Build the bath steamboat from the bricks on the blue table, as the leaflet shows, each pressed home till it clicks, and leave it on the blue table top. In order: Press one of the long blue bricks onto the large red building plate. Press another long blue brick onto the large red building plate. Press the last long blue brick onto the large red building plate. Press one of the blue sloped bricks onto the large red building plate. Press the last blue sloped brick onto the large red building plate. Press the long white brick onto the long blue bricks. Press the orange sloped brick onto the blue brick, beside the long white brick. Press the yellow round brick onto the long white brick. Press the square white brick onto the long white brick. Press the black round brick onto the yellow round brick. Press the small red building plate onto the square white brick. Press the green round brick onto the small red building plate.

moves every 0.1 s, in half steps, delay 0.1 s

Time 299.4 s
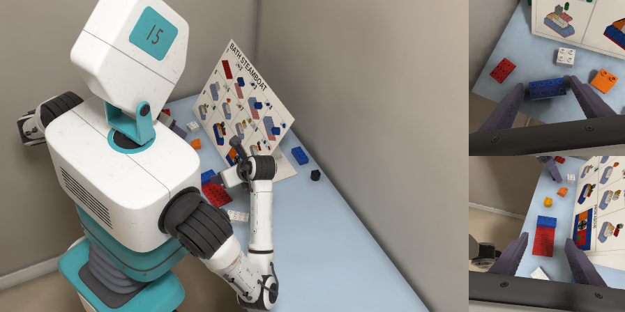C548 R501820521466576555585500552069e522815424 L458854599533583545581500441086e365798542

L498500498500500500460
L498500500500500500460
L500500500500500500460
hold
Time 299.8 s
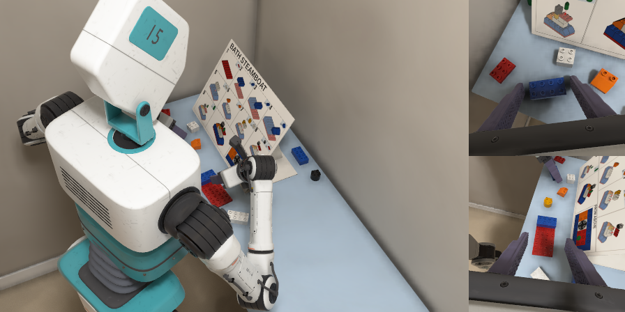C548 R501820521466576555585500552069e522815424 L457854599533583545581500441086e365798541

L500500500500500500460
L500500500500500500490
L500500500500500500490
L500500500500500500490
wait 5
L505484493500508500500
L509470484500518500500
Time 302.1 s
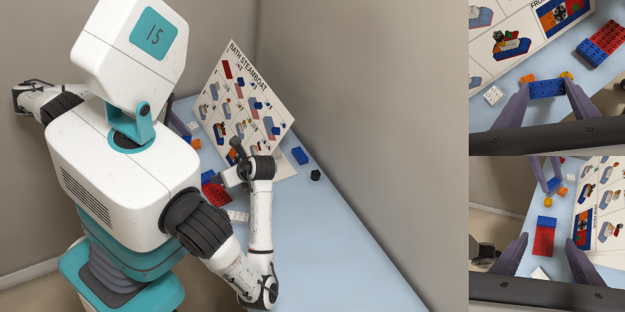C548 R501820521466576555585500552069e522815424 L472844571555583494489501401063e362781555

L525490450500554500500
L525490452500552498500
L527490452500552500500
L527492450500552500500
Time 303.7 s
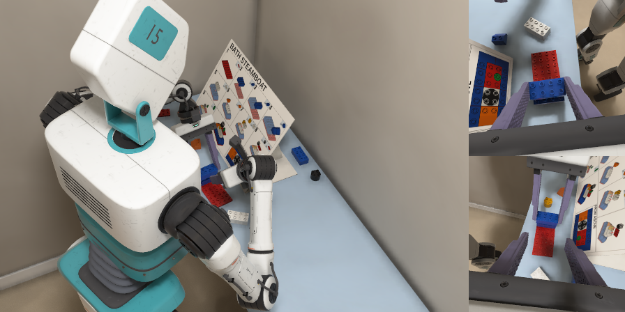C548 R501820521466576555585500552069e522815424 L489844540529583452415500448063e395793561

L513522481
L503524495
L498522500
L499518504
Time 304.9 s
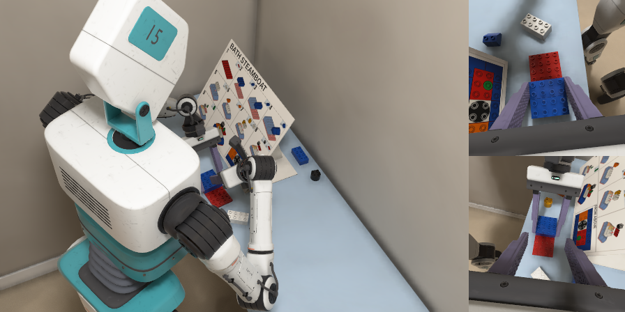C548 R501820521466576555585500552069e522815424 L492853536529583452414500448063e398797558

hold
hold
L496516501501500504510
L500506500500500500506
L500504500
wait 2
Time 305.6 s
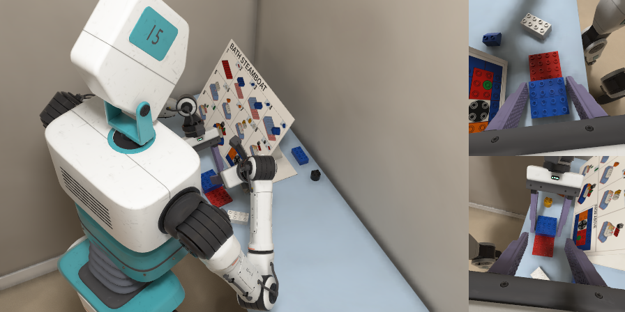C548 R501821521466576555585500552069e522815424 L492853536529583452414500448073e398797558

hold
hold
hold
R529504515504506501491 L500470502
R563508529507512505500 L499440504e498488511
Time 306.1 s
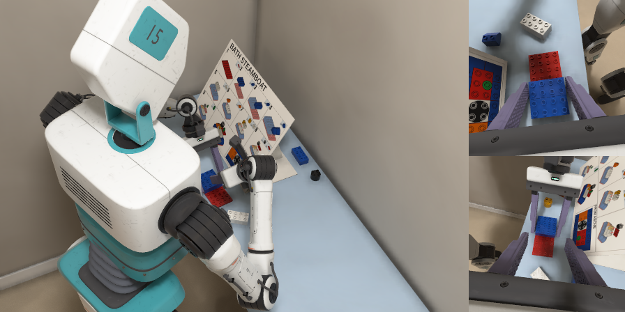C548 R502820521466576556585500552069e522815424 L492853536529583452414500448069e398797558

R592516531512518508500 L489420518
R610522530518522509500e498502470 L480410532
R618530530518524507500e493504475 L474408546
R617540535515522505500e498500490 L472414546
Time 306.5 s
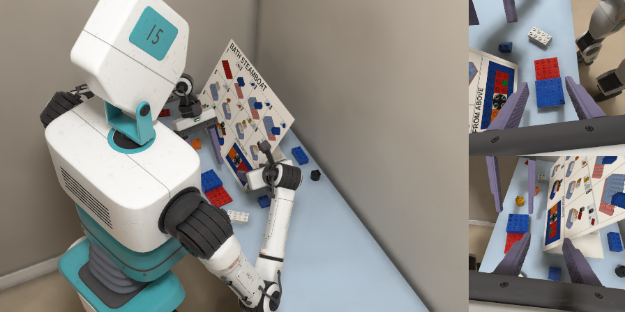C548 R523824528471568568592500539060e523815420 L489834542530583453415501448069e396792562

R612546542515520503500e499500506 L477434537
R607546551515522503500 L484456525
R600546564515524501500 L492478514
R590546576515526501500
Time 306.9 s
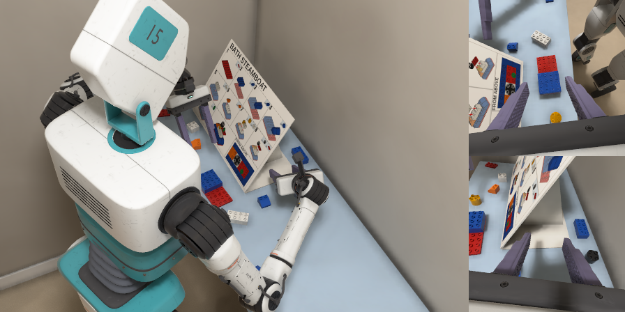C548 R548834538480559578597501525060e524815422 L485821549530583453415501448069e393785567

R576546587513524502500e491494569
R558542591510522500500e491488579
R532532579508516498500 L500500500
R509522559
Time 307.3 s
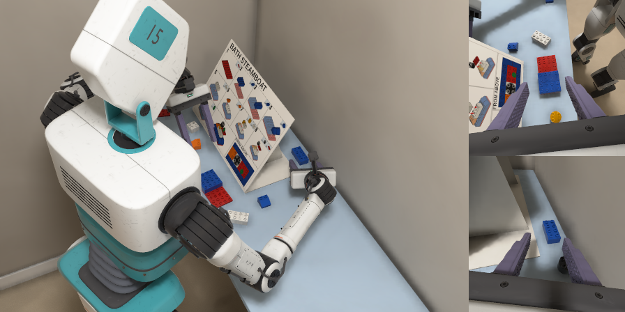C548 R563844557492551586600501509060e524813436 L484821549529583452414500448069e393785567

R498510531502504498500
R498502511
hold
hold
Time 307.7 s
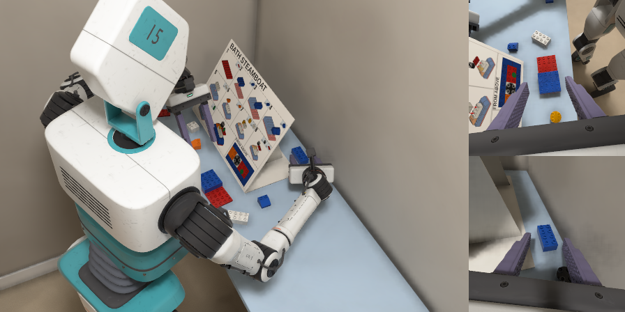C548 R563846562495550586600500506060e523811443 L484821549529583452414500448069e393784567

R500512512500494500495
R502524522500490500500
R500526531500492500500
R496522533
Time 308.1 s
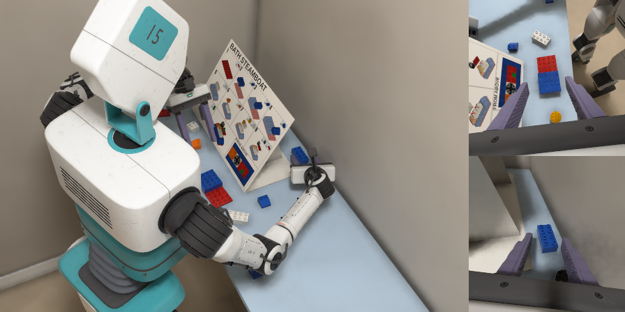C548 R564850566491550586599500511055e525808446 L484821549529583452414500448069e393784567

R497516529
R498512521
R500506510
hold
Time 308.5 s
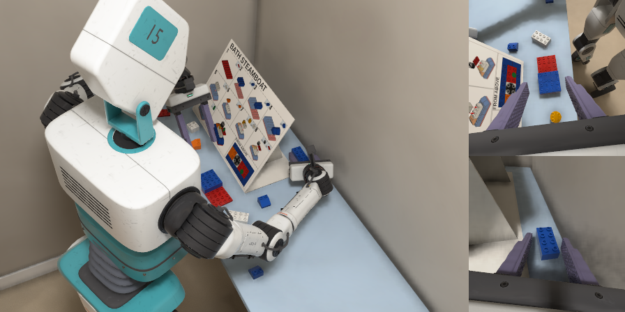C548 R563853571490550586599500511055e526804453 L484821549529583452414500448069e393784567

R500500500
R500502500500500500460
R500502500500500500460
R500500500500500500460
hold
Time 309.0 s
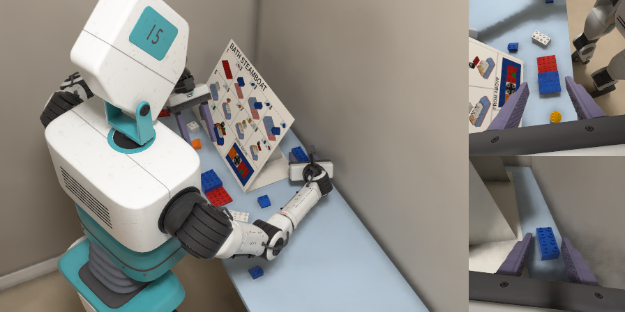C548 R563853572490550586599500511054e526804454 L484821549529583452414500448069e393784567

R500500500500500500467
hold
hold
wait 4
R495482483500504500500
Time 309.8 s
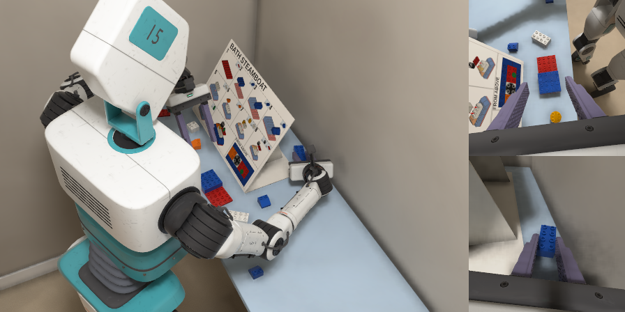C548 R563853572490550586599500511031e526804454 L484821549529583452414500448069e393784567

R491466461500508500500
R481468432500512500500e462554420
R474476409500518502500e443556403
R471480393502520502500e433550393
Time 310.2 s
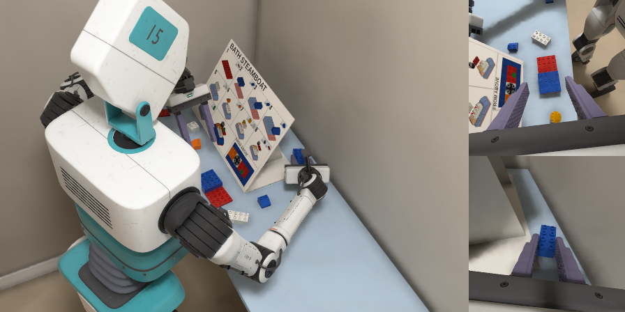C548 R560847560497551586600500503031e522812442 L484821549529583452414500448069e393785567

R468480388502520500500e425538394
R470484386500522500500e418528400
R470482386500524502500
R470482386500524502500
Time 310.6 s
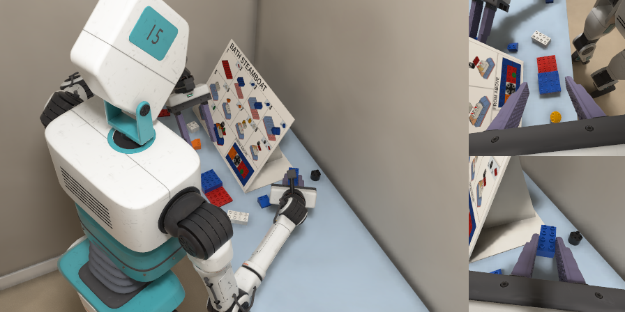C548 R553843535512550586599500486031e505821419 L484821549529583452414500448069e393784567

R470484386500522500500
R470494388500522500500
R471508393500522500500
R482534428500514500500
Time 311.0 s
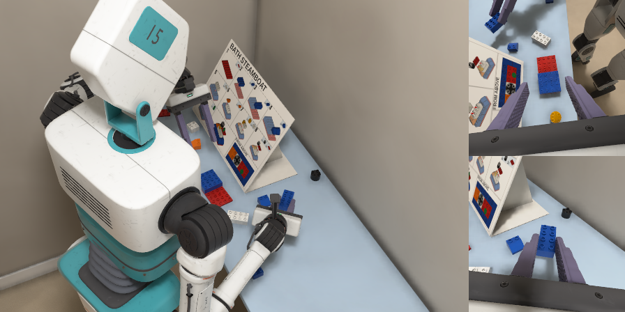C548 R546840510527550582595500469031e484819399 L484821549529583452414500448069e393785567

R495556473
R501558496
R500546500
R500526498
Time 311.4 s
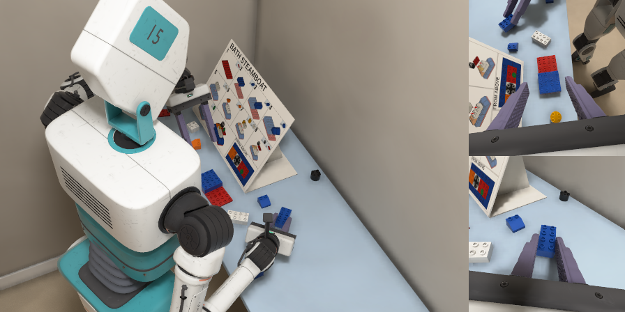C548 R545851504530550581594500465031e477815391 L485821549529583452414500448069e393785567

hold
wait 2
R500500500500500500510
R500500500500500500508
hold
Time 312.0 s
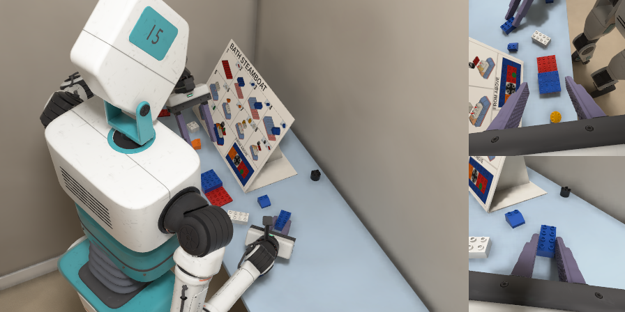C548 R544853504530550581594500465031e477815390 L484821549529583452414500448069e393785567

hold
hold
hold
hold
R500468500
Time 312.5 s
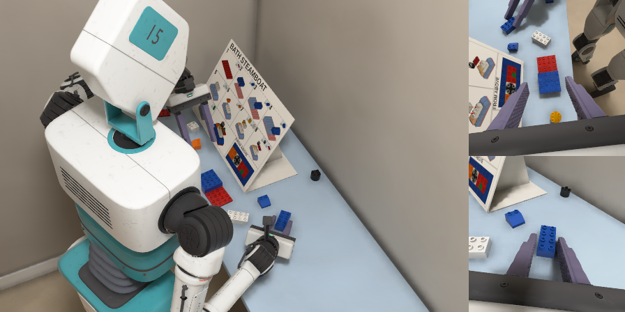C548 R544853504530550581594500465039e477815390 L484821549529583452414500448069e393785567

R502440500498494500540
R504450499494476501540
R508472500490456502540e636496466 L500500500
R510488498486446503540e658484474
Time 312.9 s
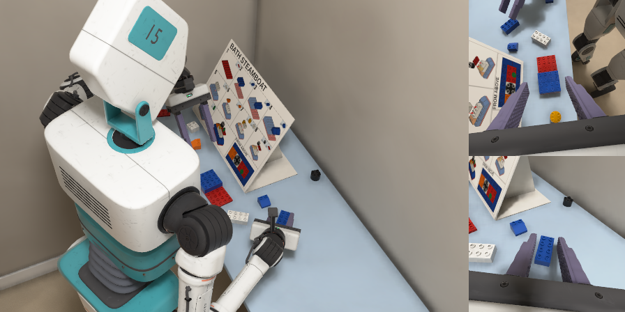C548 R545843504519553583597500478040e484815389 L484821549529583452414500448069e393785567

R509496496486444501535e651474491
R507498497485444499500e632470509
R509500496485446499500e615470529
R510500498487446496500e600472544
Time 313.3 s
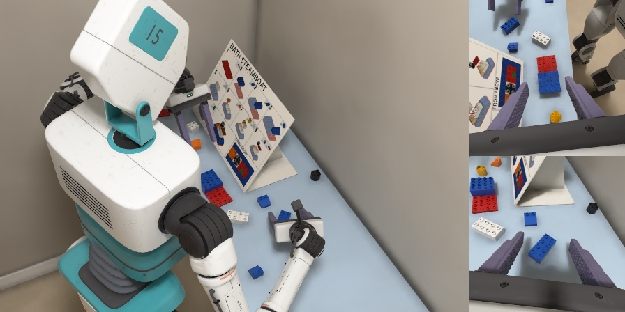C548 R547842503485562577598500520086e516811386 L484820549529583452414500448069e393785567

R510498498487446494500e586474555
R507498497487446494500
R507500497489446494500
R509500496490446492500
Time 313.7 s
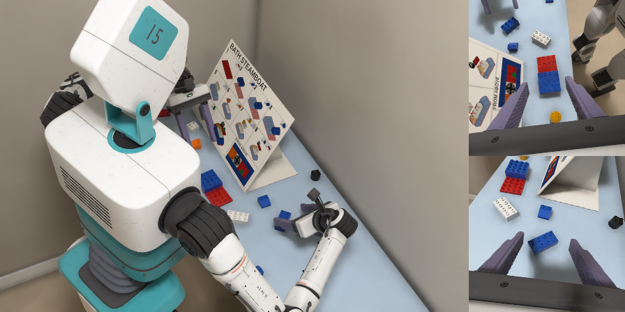C548 R549842502458570558581500558086e536804398 L484821549529583452414500448069e393784567

R508500498490446490500
R508500498491446487500
R508500498493450487500
R504504499494462491500
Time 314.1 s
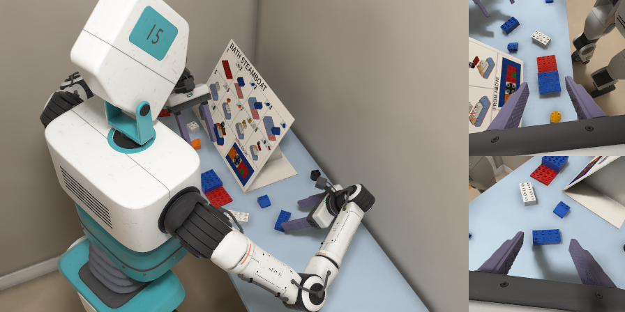C548 R551842501445577532550500586086e548798414 L484821549529583452414500448069e393784567

R502506500497474493500
R500504500499486496500
R500502500500496498500
hold
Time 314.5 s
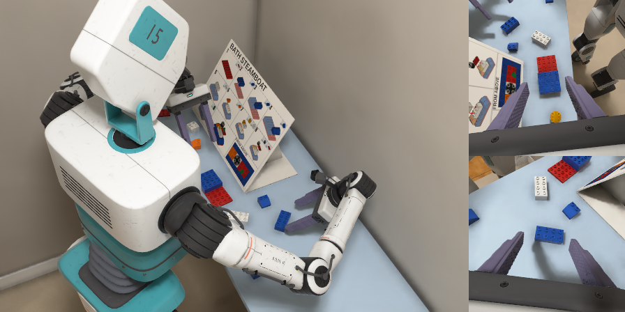C548 R551843501443580521535500594086e551794423 L484821549529583452414500448069e393784567

hold
R490518510500502500500
R481534518e483518509
R475540517500502500500e480522510
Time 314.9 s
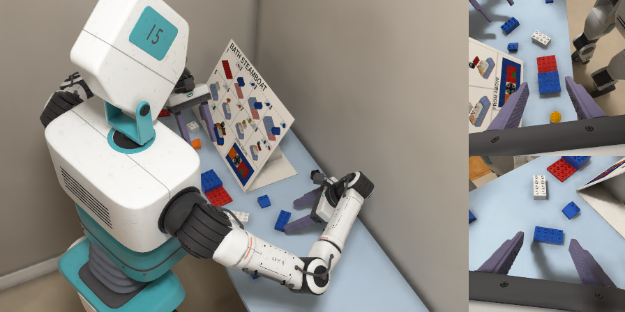C548 R550846503444580521535500594086e550795423 L484821549529583452414500448069e393784567

R476538513
R479532508
R485522505
R491510504
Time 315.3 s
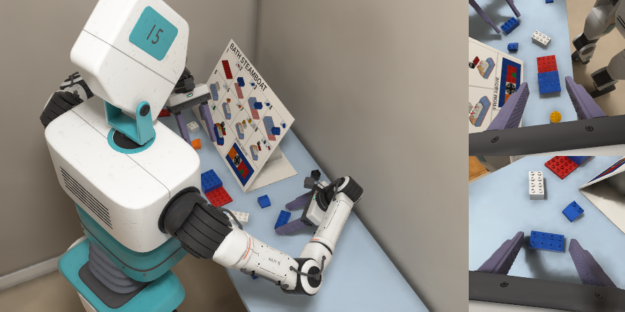C548 R545853505444580521536500593086e547799425 L484821549529583452414500448069e393784567

R496502501
R500500500
R502500500500500500460
R500500500500500500460
R500500500500500500460
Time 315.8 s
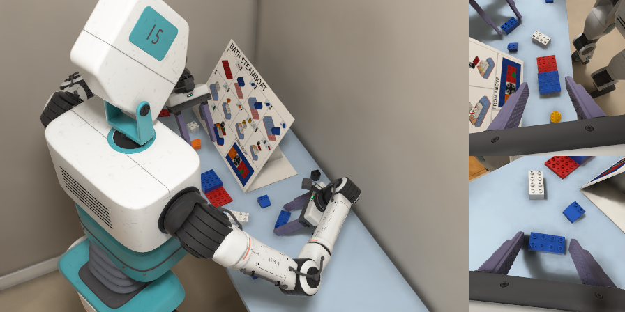C548 R544854505444580522536500593086e546799425 L484821549529583452414500448069e393784567

hold
hold
R500500500500500500460
R500500500500500500490
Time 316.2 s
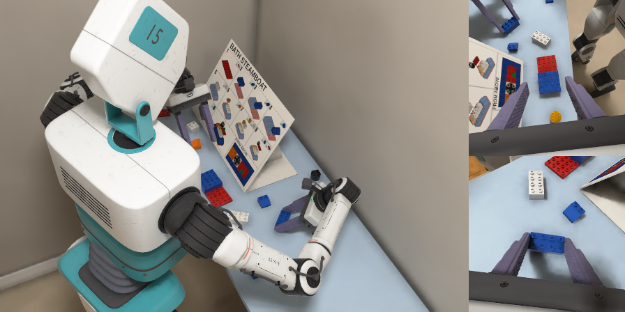C548 R544854505444580521536500593063e546799425 L484821549529583452414500448069e393784567

R500500500500500500490
R500500500500500500490
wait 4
R485474505500508500500
R464448513500516500500
R432442525500528500500
R405448535500540502500e463534466
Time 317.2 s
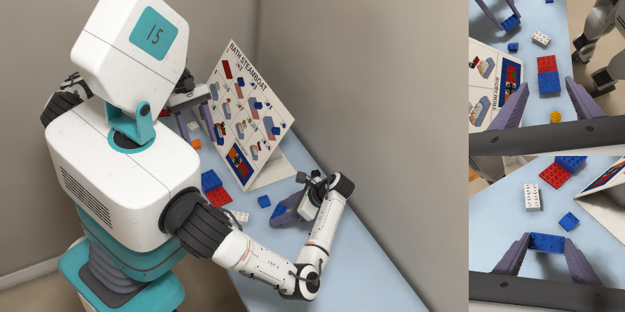C548 R539847508447581526544500590063e546800422 L484821549529583452414500448069e393784567

R391458539500546502500e450542473
R386470540500548502500e444542484
R386488542500548502500e434544496
R394504543500546502500e426542508
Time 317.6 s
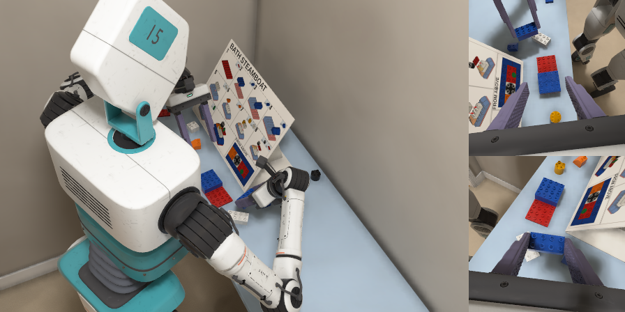C548 R518839515457581541569500572063e536808416 L484821549529583452414500448069e393784567

R422514539502532502500e440532516
R451518534502516502500e461520518
R479514518e480508512
R495506505500502500500e495500505
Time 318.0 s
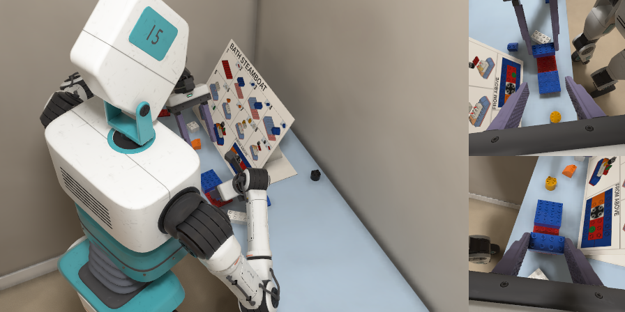C548 R499842524468580551585500553063e523815419 L484821549529583452414500448069e393785567

Re500500502
hold
R498502502
R491510516
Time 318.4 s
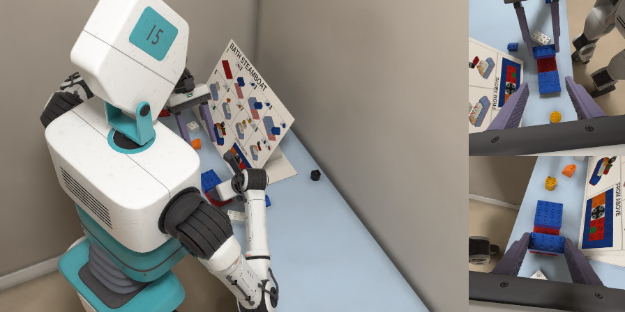C548 R499843525469580551585500552063e522816420 L484821549529583452414500448069e393785567

R481520528
R479526530
R483528526
R490524514
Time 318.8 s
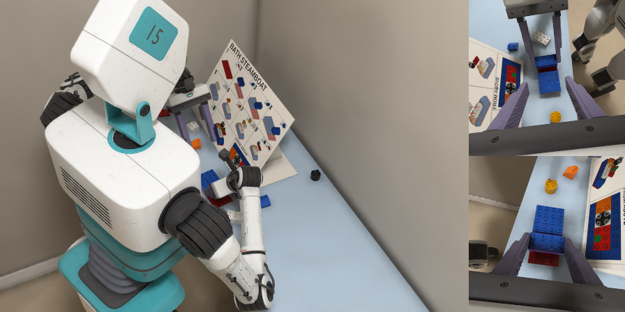C548 R495847530469580551585500552063e520816424 L484821549529583452414500448069e393785567

R495520507
R498516502
R500512500
R502516498498500500500
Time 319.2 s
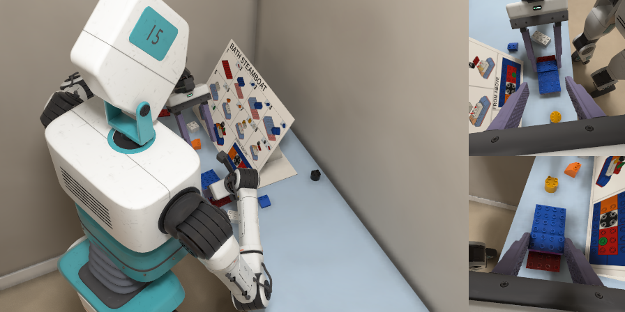C548 R494851532469580552585500552063e518817425 L484821549529583452414500448069e393785567

R501520496496500499500
R500528492
R502534489491500498500
R502534489
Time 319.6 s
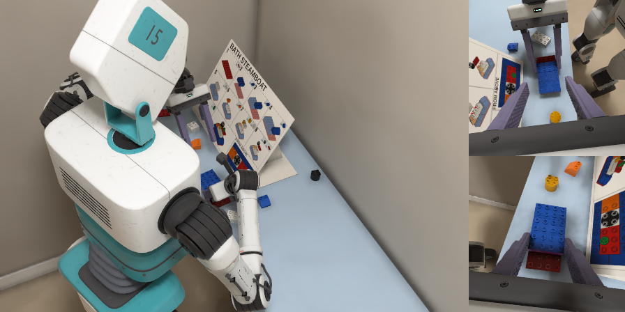C548 R494853532469579552585499552063e518817424 L484820549529583452414500448069e393785567

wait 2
R501518496496500499510
R500506500500500500506
R500504500
R500502500
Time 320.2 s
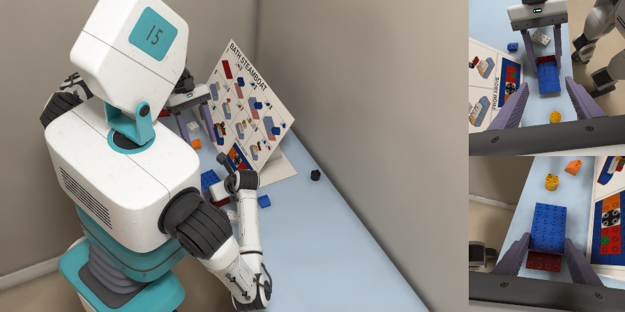C548 R494853532469580552585500552063e518817424 L484821549529583452414500448069e393785567

Re492500502
hold
hold
hold
